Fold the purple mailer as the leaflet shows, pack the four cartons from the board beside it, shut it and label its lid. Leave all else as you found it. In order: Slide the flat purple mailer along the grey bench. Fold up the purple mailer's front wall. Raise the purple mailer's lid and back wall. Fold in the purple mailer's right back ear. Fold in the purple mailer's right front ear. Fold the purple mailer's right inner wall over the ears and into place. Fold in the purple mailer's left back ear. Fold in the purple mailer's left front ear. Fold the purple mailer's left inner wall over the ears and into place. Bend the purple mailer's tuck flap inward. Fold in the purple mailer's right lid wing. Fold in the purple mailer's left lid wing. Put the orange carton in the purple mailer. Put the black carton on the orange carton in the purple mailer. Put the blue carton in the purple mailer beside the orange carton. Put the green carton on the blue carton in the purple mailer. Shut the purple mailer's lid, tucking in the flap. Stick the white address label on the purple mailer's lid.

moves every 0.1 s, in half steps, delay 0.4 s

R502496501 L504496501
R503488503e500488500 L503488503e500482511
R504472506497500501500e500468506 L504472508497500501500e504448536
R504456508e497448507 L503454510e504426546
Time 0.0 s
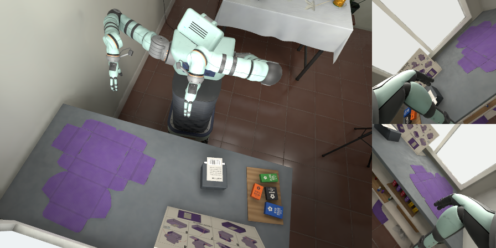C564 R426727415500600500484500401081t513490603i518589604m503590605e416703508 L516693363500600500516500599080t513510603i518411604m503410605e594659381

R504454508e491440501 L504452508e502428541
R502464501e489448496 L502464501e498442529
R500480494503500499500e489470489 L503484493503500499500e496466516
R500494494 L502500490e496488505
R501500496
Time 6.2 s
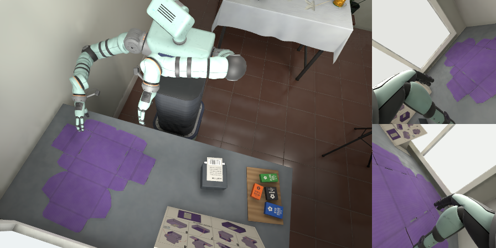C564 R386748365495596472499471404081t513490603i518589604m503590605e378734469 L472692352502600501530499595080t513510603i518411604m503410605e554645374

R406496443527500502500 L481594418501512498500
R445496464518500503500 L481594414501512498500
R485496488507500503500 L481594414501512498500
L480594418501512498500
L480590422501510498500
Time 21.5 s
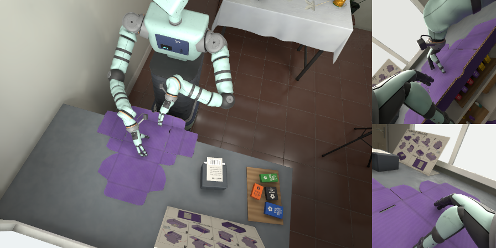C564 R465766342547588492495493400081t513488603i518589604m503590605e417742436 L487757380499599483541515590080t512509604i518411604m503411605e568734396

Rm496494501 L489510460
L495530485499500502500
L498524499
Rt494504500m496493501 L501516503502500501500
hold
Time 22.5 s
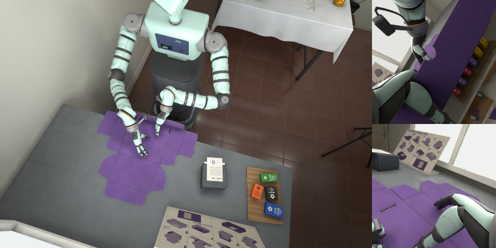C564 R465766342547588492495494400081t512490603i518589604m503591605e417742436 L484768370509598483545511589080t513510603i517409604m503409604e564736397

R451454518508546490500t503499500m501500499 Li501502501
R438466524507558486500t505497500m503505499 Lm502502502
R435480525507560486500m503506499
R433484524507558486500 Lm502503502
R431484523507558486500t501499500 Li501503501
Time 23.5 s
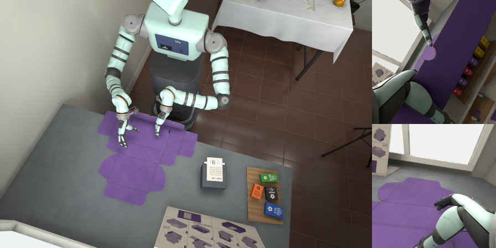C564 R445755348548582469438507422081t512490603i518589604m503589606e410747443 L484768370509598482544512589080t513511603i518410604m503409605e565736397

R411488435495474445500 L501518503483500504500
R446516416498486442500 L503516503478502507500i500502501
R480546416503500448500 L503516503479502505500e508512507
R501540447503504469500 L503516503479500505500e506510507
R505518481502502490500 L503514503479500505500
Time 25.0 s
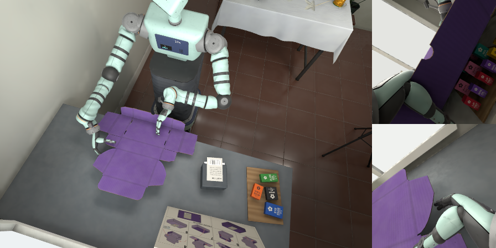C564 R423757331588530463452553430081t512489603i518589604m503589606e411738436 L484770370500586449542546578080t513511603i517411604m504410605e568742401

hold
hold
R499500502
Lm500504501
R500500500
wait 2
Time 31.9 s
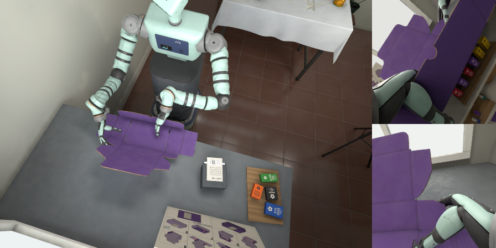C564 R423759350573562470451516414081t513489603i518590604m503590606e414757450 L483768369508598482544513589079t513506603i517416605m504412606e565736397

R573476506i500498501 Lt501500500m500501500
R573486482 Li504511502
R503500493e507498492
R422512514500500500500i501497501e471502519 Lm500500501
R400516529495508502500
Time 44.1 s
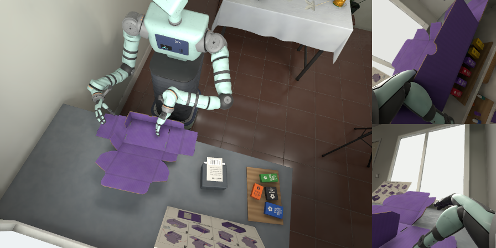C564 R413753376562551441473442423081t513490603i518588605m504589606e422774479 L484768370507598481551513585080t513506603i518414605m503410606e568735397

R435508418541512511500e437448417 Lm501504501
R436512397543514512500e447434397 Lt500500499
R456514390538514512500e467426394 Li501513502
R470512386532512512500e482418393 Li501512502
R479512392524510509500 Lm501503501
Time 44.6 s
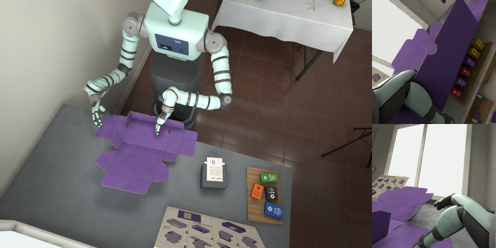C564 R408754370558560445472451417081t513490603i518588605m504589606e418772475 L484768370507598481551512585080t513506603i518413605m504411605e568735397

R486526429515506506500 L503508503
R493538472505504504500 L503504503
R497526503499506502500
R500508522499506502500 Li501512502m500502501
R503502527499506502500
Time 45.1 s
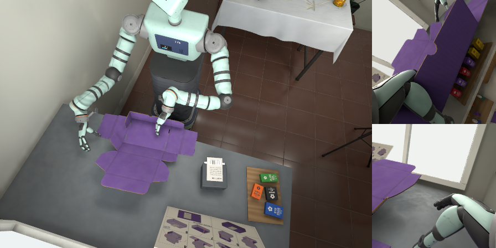C564 R398759343549577460468473409081t513490603i518588605m504589606e409751447 L484768370507598481551513585080t513506602i518414605m504411605e568735397

R503502527500506500500t497498499 Lm500501501
R503502527500506500500t496497499 Li500511502
R501500526
R500500517500502500500t495495498 Lm500499500
R500498506t495494498 Lm499499500
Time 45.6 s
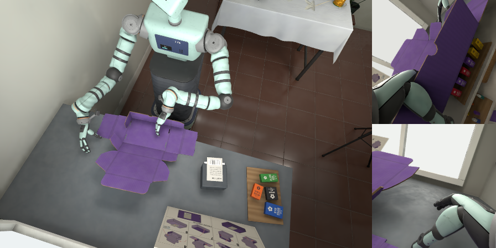C564 R397764343546579459463475410081t515492604i518588605m504589606e410752448 L484767370508598482552511585079t513506602i518415605m504412606e568735397

R497474503t495494498 L502512501m499498500
R493452514494502498500t495494498 L504516501t501500500m499498499
R490466577476508485500t499497499 L504518501
R492494640460514470500t502501501e536598633 Lm500499499
R498500653460514470500e556590643
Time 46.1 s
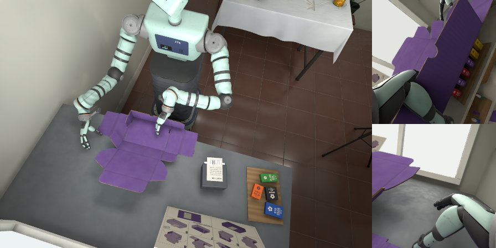C564 R396764347545579458461476411081t513492604i518588605m504589606e410756452 L484767370507598482552512585079t513506602i518417606m504412606e568735397

R507500635465510474500e554562629 L502516501507500494500
R516512623470508476500e539542636 L504516500
R518526611475506480500e522524641
R513520569485502488500e508508593 Lt499500500i502510502
R504506523
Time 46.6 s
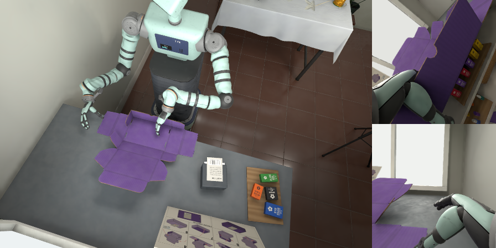C564 R395757375552556435447462424081t512489603i518588605m504589606e416771475 L484767370507598482552512585080t514506602i517416605m503410605e568735397

R502500501499498497500
R501500498 Li502511502
hold
hold
hold
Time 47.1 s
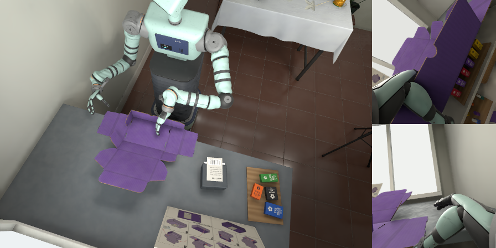C564 R398760393555540426439458432081t512489603i518588605m504589606e422777501 L484767370507598482552512584080t513506602i517416605m503410605e568735397

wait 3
Li503510502
hold
R501500498
R500522494
R497548486500498500500
R504540461500496500500
R511514436499496502500
R506480455508506490500e501498458
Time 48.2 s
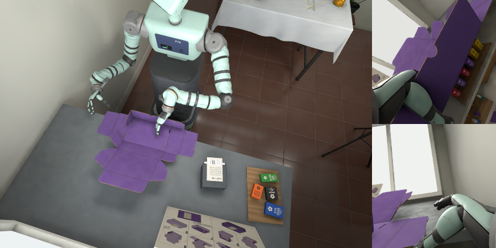C564 R397761393555539426439458432081t512489603i518588605m504589606e421777501 L484767370507598481552512584080t513506602i518416606m503410605e568735397

R496450492518516468500e501500485
R496446475530516449500e488492459
R503456430539506436500e474478409
R515468414538494439500t501501501
R527474422530484454500
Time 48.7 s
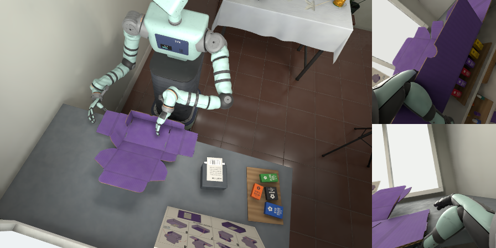C564 R398765383557538427436465432081t512489603i518588605m504589606e421777493 L484767370507598481552513584080t513506602i518417606m503410605e568735397

R539484425527476461500t503501501 Lt501500500
R547498419529468464500
R555502420527460467500
R560500426525456469500t503500500e492422397
R561508440520454475500
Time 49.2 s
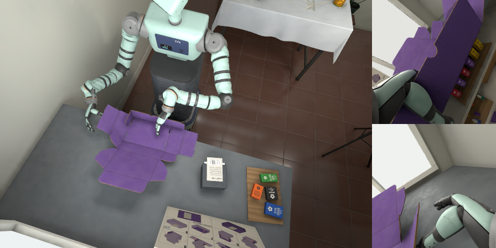C564 R403755367576527441435521426081t511489603i518588605m504589606e414770474 L484767370507598481552513584080t513506602i518417606m503410605e568735397

R558520453515454484500
R545520470509464493500t502502501
R526510486505484498500
hold
Rt500504501
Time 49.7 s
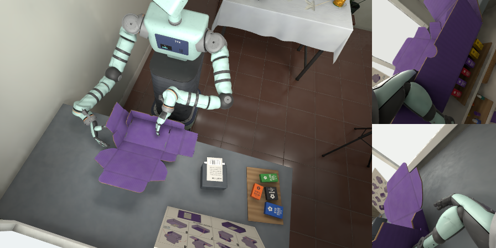C564 R419756349598511483479551417081t513488603i518588605m504589606e409750447 L484767370507598481552513585080t514507602i518417606m503410605e568735397

Rt499504501 L502516501
hold
Rt499503501
Lt499500500
Rt499503501
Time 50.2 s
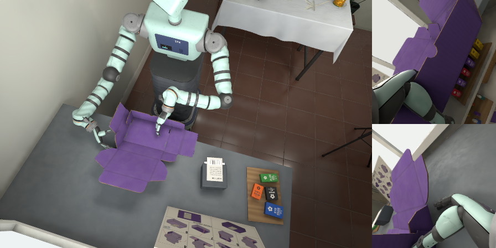C564 R424758347599509495491554416081t515489603i518588605m504589606e411739437 L484767370507598481552513585080t514507602i518417606m503410605e568735397

Rt499503500
hold
hold
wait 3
Rt500503501
Lt500499500
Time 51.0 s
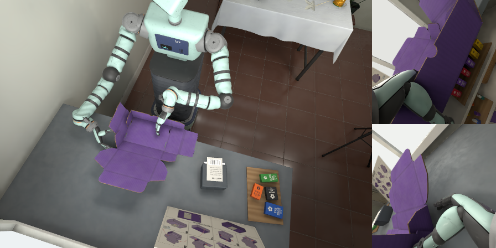C564 R424758347599509494491554416081t513491603i518588605m504589606e411739437 L484767370507598481552512585080t513507602i518417606m503410605e568735397

Rt500504501
Rt500503500
Rt501503500
hold
hold
hold
Rt502502501 Lt501500500
hold
hold
Rt502501500
Rt503501500
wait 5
Lt499500500
hold
hold
hold
Lt500500501
hold
hold
Rt503501501
hold
Rt503501500
Rt503500500
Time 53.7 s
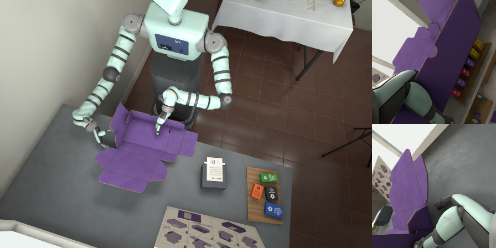C564 R424758347599509494490554416081t513493603i518588605m504589606e411739437 L484767370507598481552512585080t514507603i518417606m503410605e568735397

hold
Rt502501500
hold
Rt501501500 Li502509502
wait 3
Rt500501500
Li502509501
hold
Li502508501
R506498500500498500500 Li502509502
R522498500499494497500
R529498502495490496500
R528498511493488497500 Li502510502
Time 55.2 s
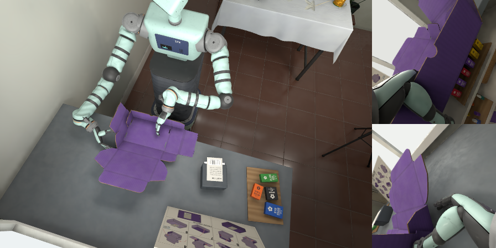C564 R424758347599509494490554416081t514494603i518588605m504589606e411739437 L484767370507598481552512585080t514507603i517416606m503410605e568735397

R521492518491488496500t499501500
R512486526486490497500
R510478531485492499500
R509468533489498500500
R510460531494502500500 Li503509501
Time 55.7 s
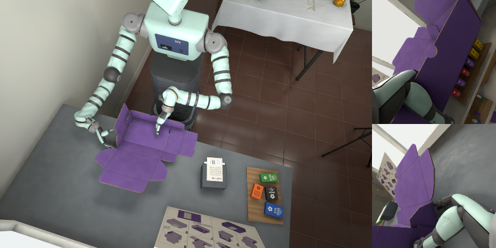C564 R428758348600507501497551414081t514494603i518588605m504589606e412739436 L484767370507598481552512584080t514507603i517417606m503410605e568735397

R510456531494502500500
R517464523497504497500i501500500m500499500
R532480506502504494500 Li502511502
R546494492504502495500m500496500 Lt501500500i502512503
R549504488502502501500
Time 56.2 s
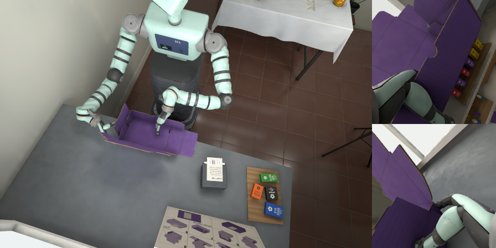C564 R431751356600506505501542409081t513495603i517589604m503591605e413749444 L484767370507598481552512584080t514507603i517417606m503410605e568735397

R547516490500500500500t502500501m500495501 Li503510502
R545530489501498492500 Li503508501
R535538492502502501500i499501500e511510504 Li503507501
R517534500506510530500m499496501e491514518 Li503507501
R499524504512522549500t499503500e483516523 Li503507501
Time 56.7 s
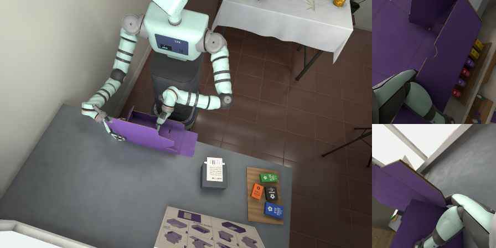C564 R438746357600504502500542409081t512494603i518589604m504592605e416754447 L484767370507598481552513585080t514507603i517417606m503410605e568735397

R485512501513536550500t498503500e486514525
R478504496512546543500m499498500e492512521
R475502493511554534500t497503500m499500500e502514518 Li502509502
R475502497510558529500t496502500m500502499e512516513 Li502510502
R480504508510556531500t496502500m500503500e522516508 Lt499500499i501511502
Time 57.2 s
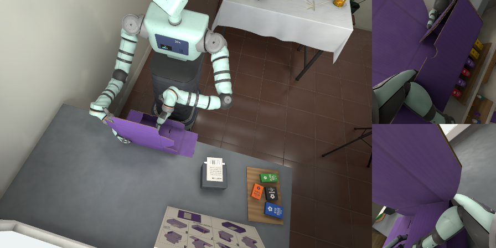C564 R444754356598521495486544411081t516491603i518590604m504589605e417757449 L484767370507598481552513584080t514507603i518417606m503410605e568735397

R488502510509546527500t496502500i500499500e525512503 Lt499500500i501510502
R494502504505524515500t496503500
hold
hold
Rt497502500
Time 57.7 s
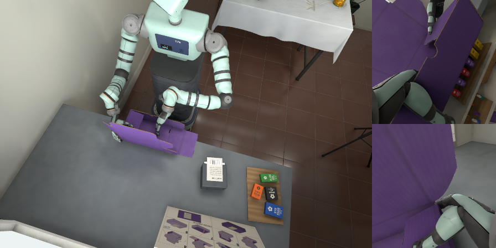C564 R438756355573553457434539436081t515492603i518590604m503589605e419761454 L485767370507598481552512584080t514507603i518416606m503410605e568735397

hold
hold
hold
hold
hold
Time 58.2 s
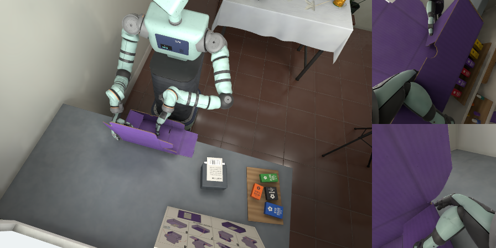C564 R437756356564558450425535444081t513492602i518589604m503590605e420762454 L484767370507598481552512584080t514507603i518417606m503410605e568735397

R498502499
hold
Rt498507503i500496501m500498500
R498504506502510505500t499513503i500490502m500495500
R499504515506524513500t500512502i500491501e509506504
R503504516506528517500t500503501i500493501m500496500e502502501
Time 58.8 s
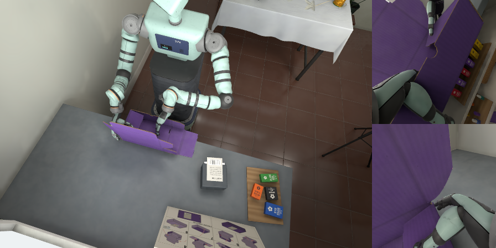C564 R437756356564559451425535444081t513492602i518589604m503590605e420762454 L484767370507598481552512584080t514507603i518417606m503410605e568735397

R501504513504528517500i500496500m500496500e497498497 Li501510502
R502504511505524515500i500495500m500496500e495496496
R502504511506520513500m500495500e506496496
R502504511504520512500i500496500m500495500e518502496
R504504512504520512500t496500500i500495500m500495500 Li501509501
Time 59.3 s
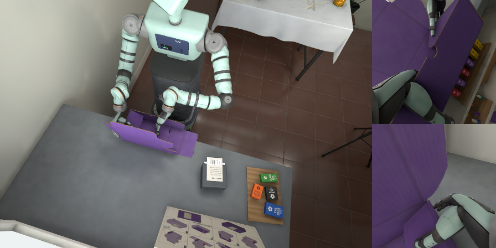C564 R436757358552565444416531456072t514498604i517579605m503585605e422762454 L484767370507598481552512584080t514507603i518416606m503410605e568735397

R505506510504518512500m500495500
R505506508505516510500i500496500m500495500 Li501509501
R504506508505514510500i500495500m500495500
R504504506505514510500i500495500m500495500 Li501509502
R504504506505514510500i500495500m500495500 Lt501500500
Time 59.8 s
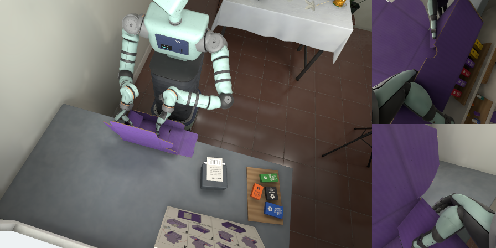C564 R436758361532572438405522476068t517495605i517573605m503578605e425763453 L484767370507598481552512584080t514507603i518417606m503410605e568735397

R504504506503514510500t496501500i500495500m500495500 Li501510502
R504504506503514510500i500495500m500495500
R502504505504512508500i500495500m500495500
R503504503504510508500i500495500m500495500
R501504503504510508500i500495500m500495500
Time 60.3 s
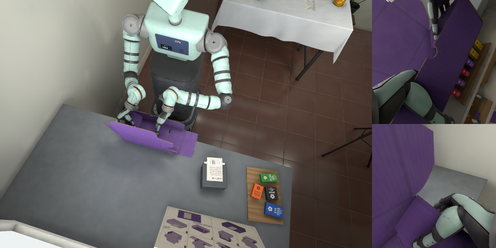C564 R437759364517576437401514491062t516494605i517566605m503571605e432763452 L484767370507598481552512584080t514507603i518416606m503410605e568735397

R501504503502510507500i500495500m500495500
R501504503502508505500i500494500m500495500
R501506503502506505500i500494500m500495500 Lt499500500
R499506502502506505500i500498500m500494500
Rm500494500
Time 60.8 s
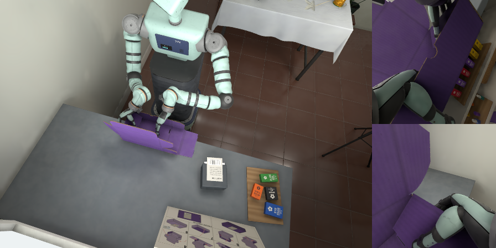C564 R437759365505578438400508501056t516494604i517560605m503565605e437763451 L484767370507598481552512584080t514507603i518417606m503410605e568735397

R498504499i500501499m500494500
R496504500m500494500
R496504500m500494500
R495504502m500494500
R492504504t497505501i500499500m500498499
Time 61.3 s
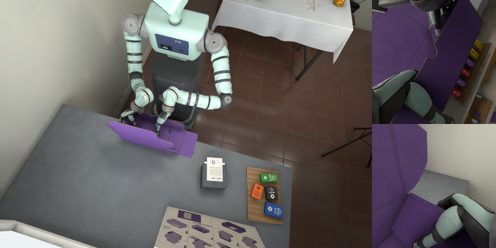C564 R437760366497579438400504509049t516494604i517555606m503556606e440763451 L484767370507598481552512584080t514507603i518417606m503410605e568735397

Rt498523502i500489497m500495497
Rt499540499i499479492m501490494
Rt500547494i499477489m501488493
Rt502536493m501488493
R500498500t502533488i500479490m500483492
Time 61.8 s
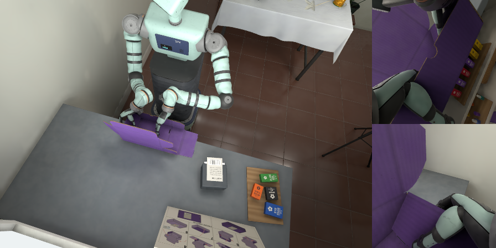C564 R436761366497579439400503509046t516494604i517555605m503549606e439764452 L484767370507598481552512584080t514507603i518417606m503410605e568735397

Rt502532487i497472489m500478492
Ri497473490
Rt503529486i497473486m501481490
Rt503528487i497473483m502483489
Ri497474482
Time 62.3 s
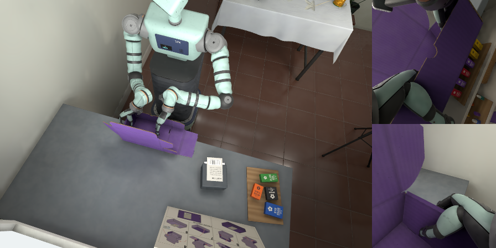C564 R435762367497579439400503508016t515516606i518545602m507545603e439764452 L484767370507598481552512584080t514507603i517417606m503410605e568735397

Li503510502
Rt504529487
Rt504528488i497477485m502486490 Lt501500500i504509502
R509504499t503522491i498481488m502488492
R509512499t502517494i498483491m502489493
R508516496t501514496i498485492
R508522496t500515496i498486493m501492496 Li504509501
R508522496t499513496i498487493m501493496
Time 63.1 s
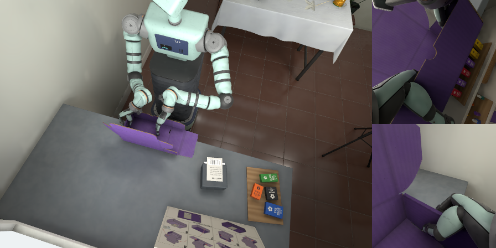C564 R434762367496579439400502509003t514522604i517538604m503537605e438764452 L484767370507598481552512585080t514507603i516417606m503410605e568735397

R508522496t499512496i498488494 Li505509502
Rt499511497i498488494
Ri498488494m500493496 Li504510502
Rt498510497 Lt499500500
Li504510502
